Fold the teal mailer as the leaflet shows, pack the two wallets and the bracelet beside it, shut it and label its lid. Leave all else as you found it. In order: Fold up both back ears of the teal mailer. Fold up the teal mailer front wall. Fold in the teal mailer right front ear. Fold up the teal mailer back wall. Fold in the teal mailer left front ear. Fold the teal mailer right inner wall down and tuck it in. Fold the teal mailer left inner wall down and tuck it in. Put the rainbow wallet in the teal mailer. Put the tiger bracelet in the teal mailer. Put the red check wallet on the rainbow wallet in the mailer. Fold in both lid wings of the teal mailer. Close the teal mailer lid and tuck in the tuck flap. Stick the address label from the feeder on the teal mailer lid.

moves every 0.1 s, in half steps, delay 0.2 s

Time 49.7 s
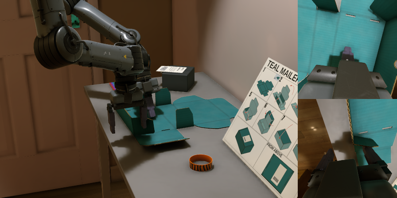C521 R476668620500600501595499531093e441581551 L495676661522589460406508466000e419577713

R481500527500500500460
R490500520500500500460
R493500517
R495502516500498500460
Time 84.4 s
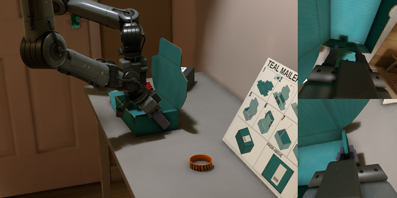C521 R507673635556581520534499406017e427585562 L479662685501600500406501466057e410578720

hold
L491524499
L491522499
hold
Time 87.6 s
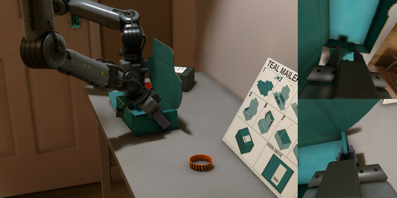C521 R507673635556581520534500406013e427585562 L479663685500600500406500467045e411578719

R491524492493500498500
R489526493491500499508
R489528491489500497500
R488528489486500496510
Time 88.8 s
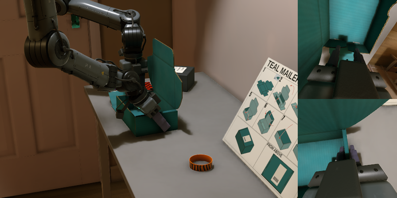C521 R506675634556582512536489407019e429585566 L479663685500600500406500467045e411578719

hold
R489524491500504492497
R487528492502504493500
R487530492502504493500
R484532490502504493497
R484534490502502493497
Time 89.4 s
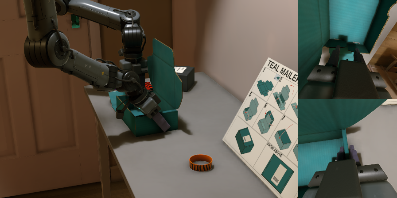C521 R506675634556582512535490407018e429585566 L479663685500600500406500467045e411578719

R484536490500500494497
R484536490500500492497
hold
R484536490500500492497
hold
R484536490500500492497
hold
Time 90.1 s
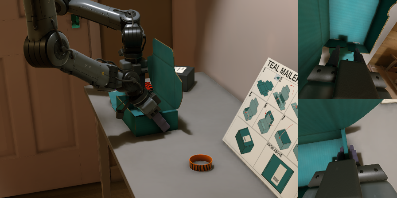C521 R506675634555582513534492406016e428585566 L479663685500600500406500467045e411578719

hold
R487526492500500492492
R490516495500500492492
R492508496497500490492
R495500497
R497496499e506498498
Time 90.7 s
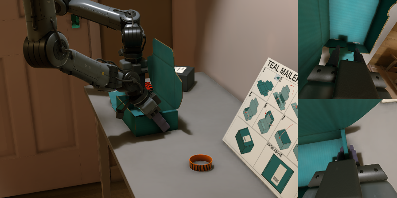C521 R506675634555583513534492406015e428585565 L479663685500600500406500467045e411578719

R500494500497498490500
R500494500
R500496500
hold
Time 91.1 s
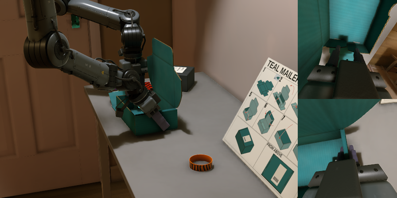C521 R506674634555583512533492406015e429585565 L479663686500600500406500467045e411578720

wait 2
R499506498501496491506
R497512499502496493510
R497510499501496491506
hold
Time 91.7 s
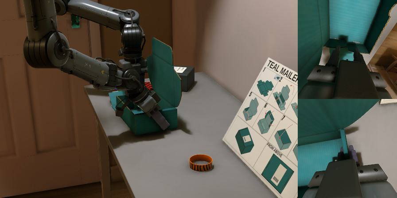C521 R506674634555583513533493406015e429585565 L479663685500600500406500467045e411578720

hold
hold
R497502499
R500498500
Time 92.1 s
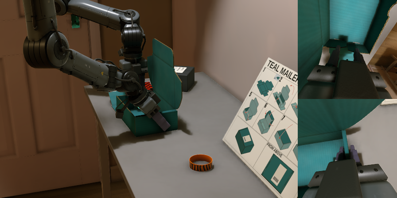C521 R506674634557581514534493406021e429585564 L479663685500600500406500467045e411578719

R500496500
R499494498
R499496498
hold
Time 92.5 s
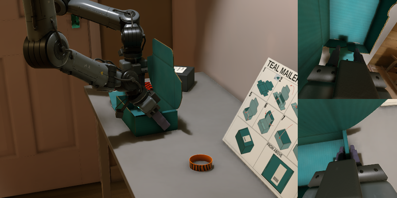C521 R506673634557581514535492407021e429585564 L479663685500600500406500467045e411578719

hold
R499500498500500500497
hold
hold
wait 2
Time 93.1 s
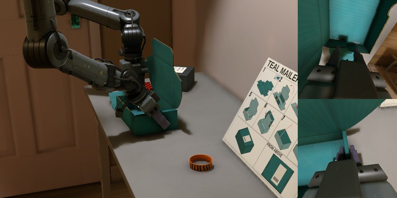C521 R506673634558580514534492406021e429585564 L479663685500600500406500467045e411578719

R499500498500500500497
hold
R498502501500500500497
hold
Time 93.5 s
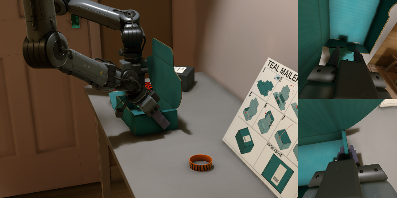C521 R507673634558581514534492406016e429585564 L479663685500600500406500467045e411578719

R498500501498500501497
hold
R498502501499500498497
hold
hold
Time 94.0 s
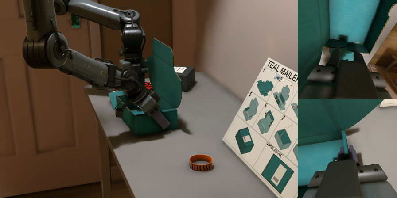C521 R507673634557581514534492406015e428585564 L479663685500600500406500467045e411578719

R498500501498500501500
hold
R498502501497500499497
hold
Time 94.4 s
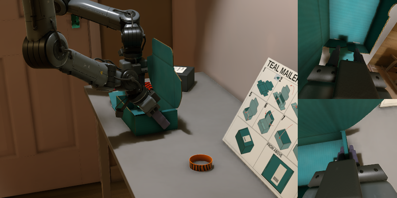C521 R507673634558580515534492406015e428585563 L479663685500600500406500467045e411578719

hold
R497506499
R497512497
R494516495
R492520494497500499510 L492518500
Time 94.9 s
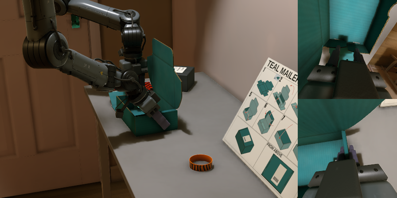C521 R507673634558580515535493406015e428585564 L479663685500600500406500467045e411578719

R492526494497500499504
R489530493
R487534492496500499500
R486536490
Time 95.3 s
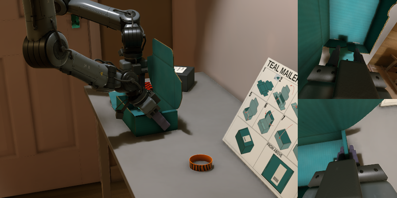C521 R507674634558580515534493406016e428585564 L479663685500600500406500467045e411578719

R486536490
R486538490
R484538490
R484540488
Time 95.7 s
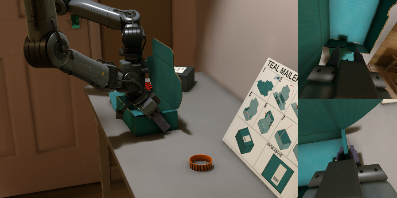C521 R506675634555582514535493407019e429585565 L479663685500600500406500467045e411578719

hold
hold
hold
R486538490
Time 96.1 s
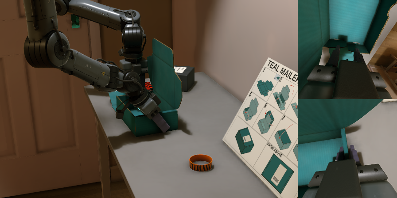C521 R506676634554583513535492407019e429585565 L479663685499600500406499467045e411578719

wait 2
R489526491
R491516492500502487500
R496508495
R499500496
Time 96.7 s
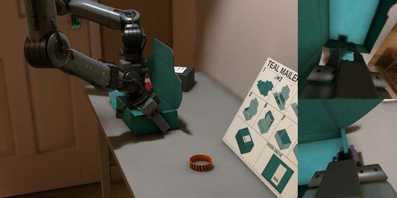C521 R506675633554583513535492407020e429585565 L479663685500600500406499467045e411578719

R499494498
R500492500
R500494500
hold
